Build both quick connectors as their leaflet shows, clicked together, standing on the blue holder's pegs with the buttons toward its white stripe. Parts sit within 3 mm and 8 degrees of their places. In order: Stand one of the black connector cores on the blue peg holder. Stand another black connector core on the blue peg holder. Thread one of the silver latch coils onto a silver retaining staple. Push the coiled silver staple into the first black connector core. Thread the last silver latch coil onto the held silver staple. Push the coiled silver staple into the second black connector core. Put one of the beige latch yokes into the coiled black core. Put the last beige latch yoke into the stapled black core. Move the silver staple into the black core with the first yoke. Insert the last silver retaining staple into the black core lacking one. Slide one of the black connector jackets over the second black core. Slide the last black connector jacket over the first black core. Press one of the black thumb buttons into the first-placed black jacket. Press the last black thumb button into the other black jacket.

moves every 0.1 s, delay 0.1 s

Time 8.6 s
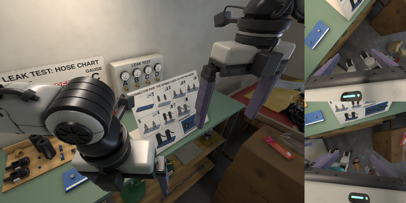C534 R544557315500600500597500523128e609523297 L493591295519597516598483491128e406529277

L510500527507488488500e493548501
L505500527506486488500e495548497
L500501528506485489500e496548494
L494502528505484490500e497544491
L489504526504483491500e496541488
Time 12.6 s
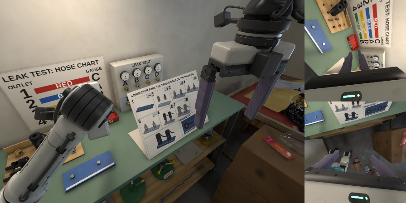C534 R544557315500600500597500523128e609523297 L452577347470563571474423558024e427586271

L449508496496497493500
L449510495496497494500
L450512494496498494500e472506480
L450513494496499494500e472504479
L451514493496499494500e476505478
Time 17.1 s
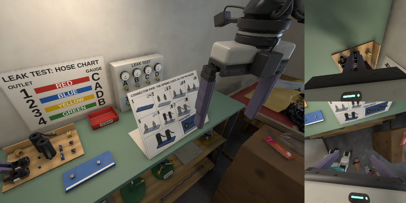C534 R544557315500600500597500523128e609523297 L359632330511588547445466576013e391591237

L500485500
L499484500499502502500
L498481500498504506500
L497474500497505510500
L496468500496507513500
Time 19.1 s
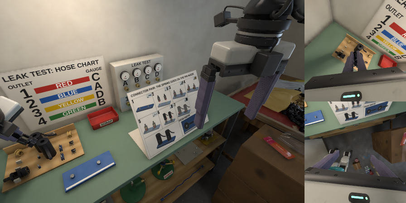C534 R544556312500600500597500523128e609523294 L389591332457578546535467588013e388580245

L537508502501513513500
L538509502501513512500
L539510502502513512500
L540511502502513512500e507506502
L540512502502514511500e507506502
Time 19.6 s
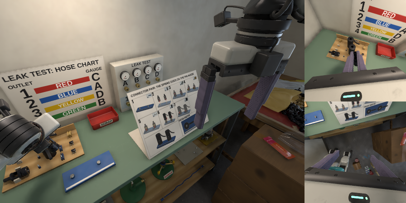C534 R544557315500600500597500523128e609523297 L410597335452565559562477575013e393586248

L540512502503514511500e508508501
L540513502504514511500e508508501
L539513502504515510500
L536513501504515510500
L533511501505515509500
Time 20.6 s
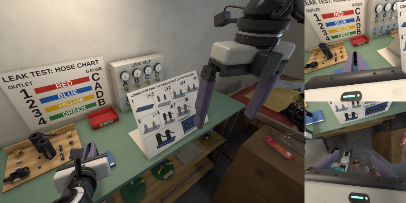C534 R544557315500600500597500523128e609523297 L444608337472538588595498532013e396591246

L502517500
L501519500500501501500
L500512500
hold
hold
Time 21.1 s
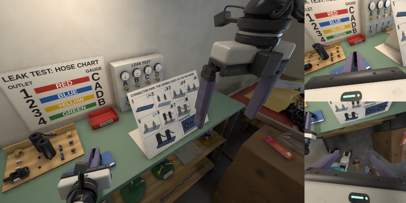C534 R544557315500600500597500523128e609523297 L446615337476534591597500525013e395592242

hold
hold
L500500500
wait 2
L499505500
L499509500
L499509500501500500500
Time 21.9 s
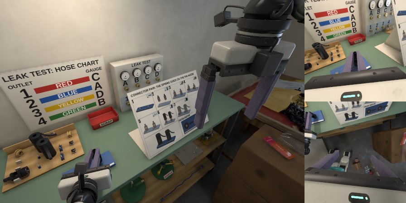C534 R544557315500600500597500523128e609523297 L446617337476535591597500525013e395592242

L500507500
L500506500
L500506500
hold
hold
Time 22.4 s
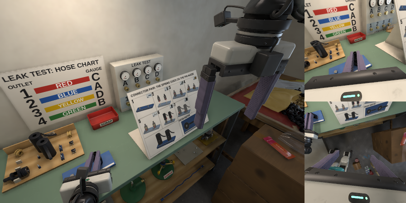C534 R544557315500600500597500523128e609523297 L445620337476534591597500525013e395593240

hold
L500500500500500500515
L500500500500500500512
hold
hold
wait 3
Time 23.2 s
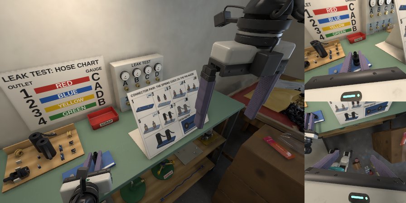C534 R544557315500600500597500523128e609523297 L445621337476534591597500525025e395593240

hold
L500490500e498495505
L500480500500499499500
L498481501498497497500
L496486502497494494500
L490487505496490491500
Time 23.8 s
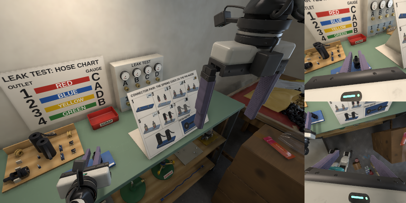C534 R544556312500600500597500523128e609522294 L444612335474537589595496530025e395591241

L483486508495488488500
L475483511495488487500
L470481512495487488500e497489511
L466481514495487488500e496486512
L463481514495487487500
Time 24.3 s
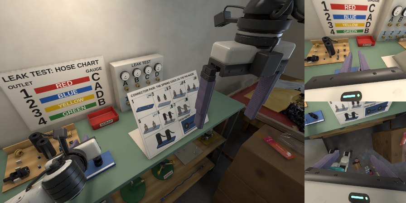C534 R544556312500600500597500523128e609522294 L430603341464553577583479552025e395587247

L460481513495487487500
L459481512495488487500
L458483511495488487500
L457486508495487488500e493485507
L458489506495487488500e493485506
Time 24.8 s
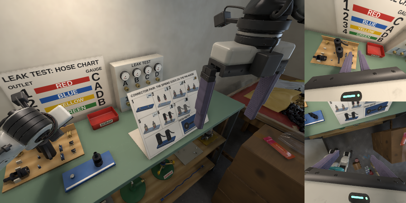C534 R544557315500600500597500523128e609523297 L410595350463567564563468571025e393582252

L459491503496488487500
L461495499496488487500
L463499496495488487500
L466502494496488487500
L469506491496488487500
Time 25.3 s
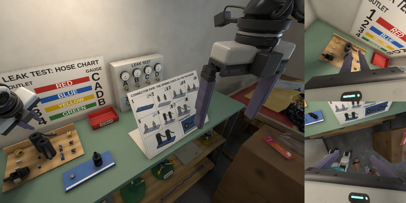C534 R544556312500600500597500523128e609523294 L388591347469582549535462586025e390574252

L472509488495488487500
L475511486495488487500
L477514484496488487500
L480516482496488487500
L483518480496488487500
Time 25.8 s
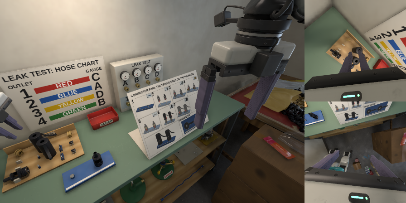C534 R544557315500600500597500523128e609523297 L373599341483592534502466594025e387574252

L486520479496488486500
L488522478496488486500e494504488
L490523478496488487500e494504488
L492522478496488487500
L495522479496489486500
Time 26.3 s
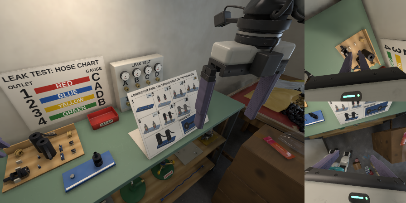C534 R544556312500600500597500523128e609523294 L367610326502597525472476593025e384576243

L498522480496489486500
L499520482496489486500
L500517485496489486500
L502514488496489486500
L502512493497491488500
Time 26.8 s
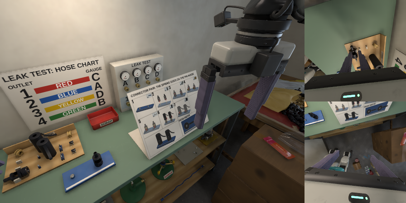C534 R544556312500600500597500523128e609523294 L366621317524595521449494586025e384579240

L502512497498493492500
L501515499499496496500
L500518500
L500513500
hold
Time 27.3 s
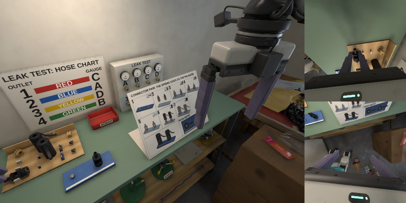C534 R544557315500600500597500523128e609523297 L367629319530593521443500582025e386581242

hold
hold
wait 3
L500506500
L500511499
L500513499
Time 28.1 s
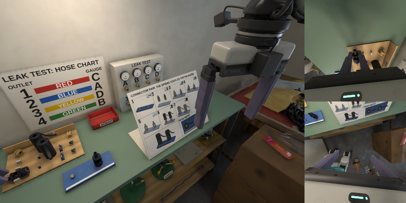C534 R544557315500600500597500523128e609523297 L367632319530593521443500582025e386582242

L500511500
L500507500
L500504500
hold
hold
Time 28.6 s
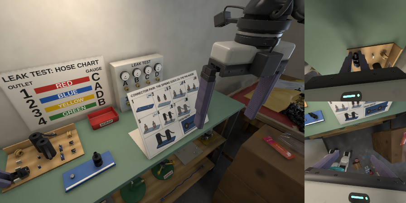C534 R544557315500600500597500523128e609523297 L367635319530593521443500582025e387583242

L500500501500500500476
hold
hold
hold
hold
hold
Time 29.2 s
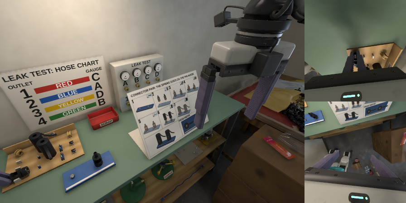C534 R544556312500600500597500523128e609523294 L367634316530593521443500582012e387582239

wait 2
L500493500
L500486500
L500483500
L500485499
L499489499499502503500
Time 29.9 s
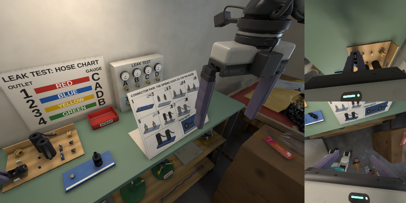C534 R544556312500600500597500523128e609523294 L367629316529593521443499582012e386581240

L498492500498505507500
L497493500497506510500
L497491500496507512500
L497490501496509514500
L497488503496510515500
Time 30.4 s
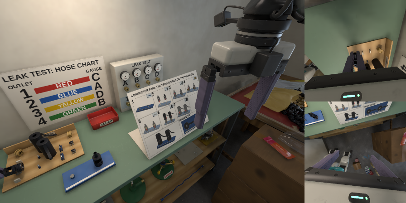C534 R544557315500600500597500523128e609523297 L366625319515598514452495588012e386579244

L497486504496510515500
L498484504497510514500
L499483505497511514500
L499482506497511514500
L500481507498511514500
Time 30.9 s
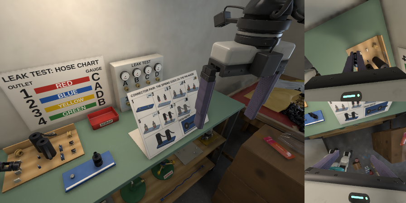C534 R544557315500600500597500523128e609523297 L365617321491599507471490595012e386577247

L501481507498512514500
L502482507498512514500
L503481507499512514500
L505482507499512513500
L506482507499513513500e497494500
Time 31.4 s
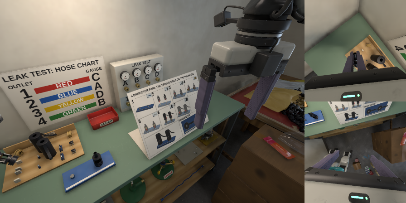C534 R544556312500600500597500523128e609523294 L365605323464593510499489599012e385572248

L508483508500513513500e496494499
L509484507501513513500
L511485507501513512500
L513486506501513512500
L515488506501513512500
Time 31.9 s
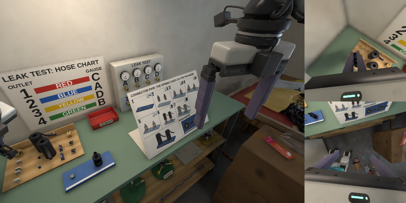C534 R544557315500600500597500523128e609523297 L371597329446581522526491596012e384571249

L518490505502513512500
L523492504503514512500
L530494503503514512500
L539499500504514511500
L547505498505513510500
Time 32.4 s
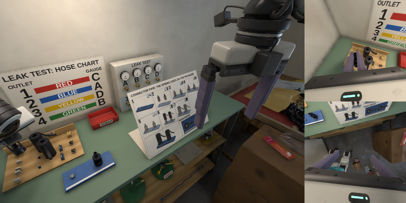C534 R544556312500600500597500523128e609523294 L384591329437566541552496585012e384573245

L549511495505513510500e508512501
L548516493505512509500e509513501
L546520490505512508500e510516498
L545522489506512508500e511518497
L541523490507512508500e510517494
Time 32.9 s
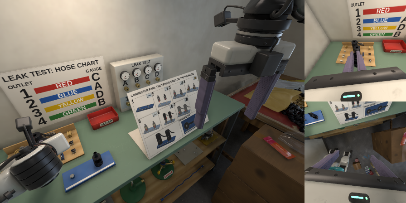C534 R544557315500600500597500523128e609523297 L411600327439549562571499570012e389582247

L535523491508512507500e507515491
L523521495507509505500e503510490
L510518498504506503500e500506491
L503519500e499505492
L500519500500501500500e500505494
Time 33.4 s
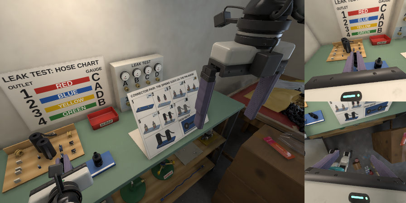C534 R544556312500600500597500523128e609523294 L424609322446535576582500558012e391587241

L500512500e501503497
Le500500499
L500500500500500500500
L500500500
hold
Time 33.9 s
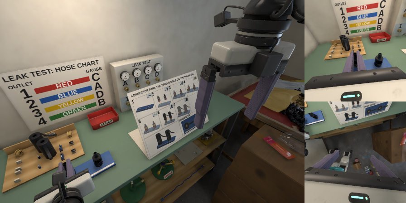C534 R544557315500600500597500523128e609523297 L424615324446535577582500557012e392589241

hold
hold
L500505500501500501500
L500509500
L500509500
L500507500
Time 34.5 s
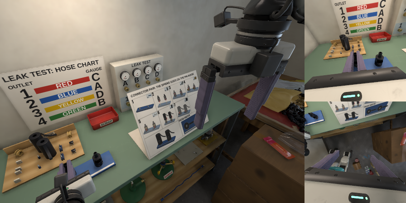C534 R544557315500600500597500523128e609523297 L424618324446534577582500557012e392590241

L500507500
L500507500
hold
L500501500
hold
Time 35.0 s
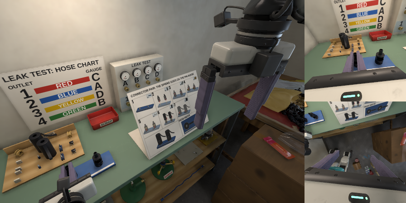C534 R544556312500600500597500523128e609523294 L424620322446533577582500557012e392590238

hold
L500501500500500500514
L500501500500500500512
hold
hold
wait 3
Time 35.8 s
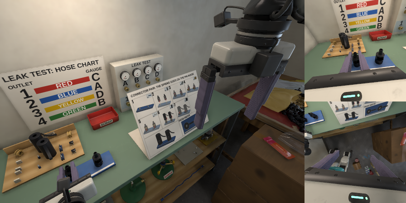C534 R544557315500600500597500523128e609523297 L424621324446533577582500557024e393591240

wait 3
L500489500
L500480500500500500488
L499482500500498497500e497494506
L498488500500495492500
L497492500500493488500
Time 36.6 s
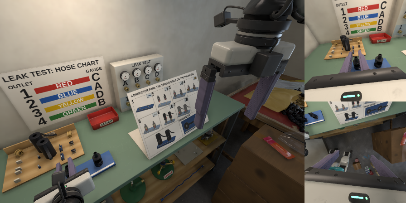C534 R544556312500600500597500523128e609523294 L423613322446536576580495560024e391588240

L496496500500491486500
L494498501501490485500
L493498501501490485500
L492499502500490484500
L490499502500490484500e498498500
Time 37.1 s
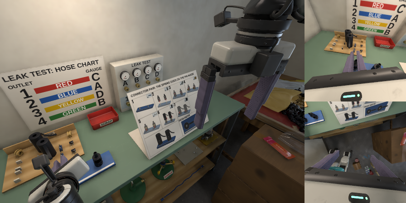C534 R544557315500600500597500523128e609523297 L421612325445550567565476572012e393590242

L488500502500490484500
L487500503501491484500
L487501503501491484500
L487501503500490485500
L486501504500490485500
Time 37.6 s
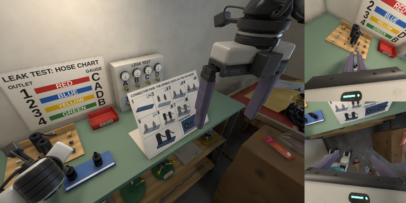C534 R544556312500600500597500523128e609523294 L413612324452568556538458583012e392589238

L486501504500490484500
L485502503500490484500
L486502503501490484500
L486501503501490485500e495498495
L485501503500491485500
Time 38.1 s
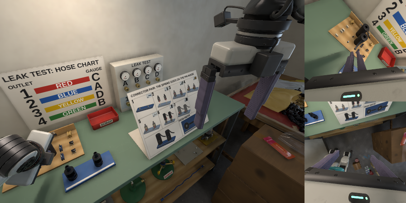C534 R544556312500600500597500523128e609523294 L406612325464579549510451586012e391590236

L485501503500491484500
L486502503501490484500
L485501503501490484500
L484501503500490485500
L484502503500490485500
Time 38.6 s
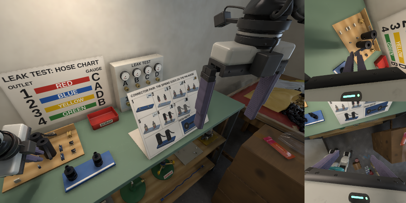C534 R544557315500600500597500523128e609523297 L397614330482588544475453585012e390590237

L485502503501490484500
L486502501501490484500
L488503501500490485500
L489504501500490485500
L490504501501490485500
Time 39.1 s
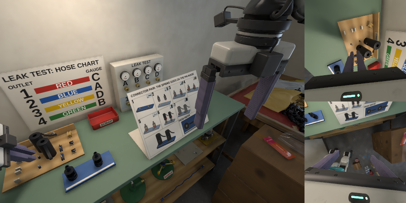C534 R544556312500600500597500523128e609523294 L390614328500590543449463578012e390590234

L491505500501490484500
L493506500500491484500
L495508500500491485500
L496509501500490485500
L497511500500490485500e503505495
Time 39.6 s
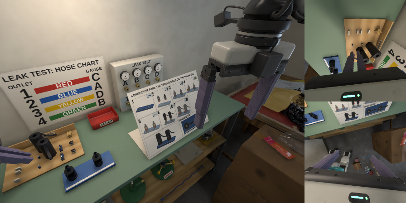C534 R544557315500600500597500523128e609523297 L386619331520587545425484565012e392593235

L498513500501490485500
L499515500501492487500
L501516500500494491500
L501518501500497496500
L500520500500499499500
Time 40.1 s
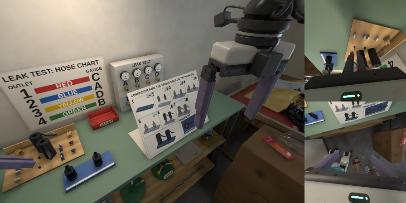C534 R544556312500600500597500523128e609523294 L385626328532581549416500554012e394595231

L500513500
hold
hold
hold
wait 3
L499505500
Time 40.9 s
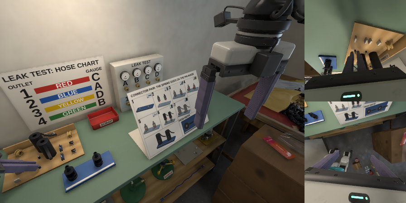C534 R544556312500600500597500523128e609523294 L385630328532581549416500554012e395597230

L499510500
L500509500
L500505500
hold
hold
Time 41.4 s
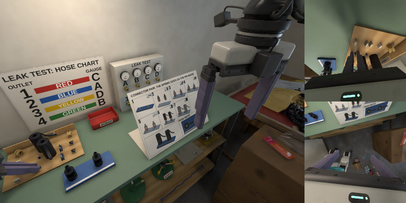C534 R544557315500600500597500523128e609523297 L385635331531581549416500554012e396598232

L500500501500500500497
hold
hold
hold
L501500500500500500497
hold
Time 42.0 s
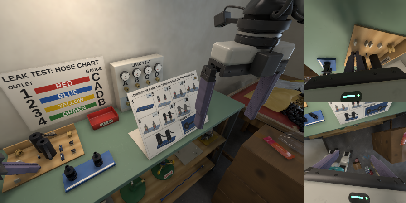C534 R544557315500600500597500523128e609523297 L386635331532581549416500554004e397598232

L500500500
hold
hold
R499500500498504501460e503497497 L500494500500500500508
R498501500496508503460e505494494 L500486500
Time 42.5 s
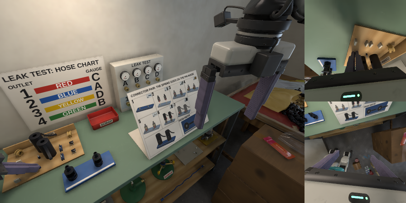C534 R544557315499600499598501521128e609523296 L386634331531581549416500554004e396598232

R496503500495510504460e507495493 L502480500502501501500
R495505501494513505500e505496494 L506476500505502503500
R492508503493514506460 L511468500508502506500
R489511505493514506460 L515459501511503507500
R487514506493514506464 L520456501513505508500
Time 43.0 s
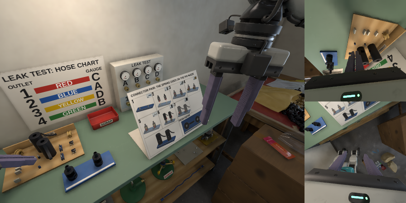C534 R541559313489599489599510499059e611521291 L389619329527578556418489555004e395597228

R484516508493515506500 L522457501514505509500
R482519510493515505500 L524461501515505509500
R480523512493514505500 L526465502515505509500
R477526514493514506500 L528470502514505509500
R475527515494514506500 L529474501514505509500
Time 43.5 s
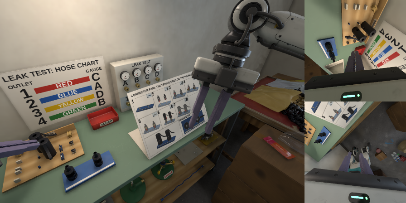C534 R531570319475595480594518470033e610526294 L402597329520564574427459555004e398601223

R474529516494514506500 L531479501515505508500
R475528516494513505500 L532483501515505509500e513511486
R479524513496510504500 L534488502514505509500e515511484
R485518510497507503500 L535493501514504509500e520513483
R492509505499504502500 L537498501515504509500
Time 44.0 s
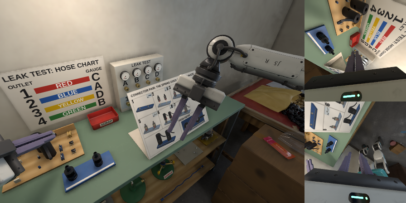C534 R518586329462589477582521447033e605535302 L422588332517544588443431545004e408609217

R497502502 L539501501515505509500
R500500500 L541506500515505509500
L542511500515505509500
L542515500514504509500
L540518500513504509500
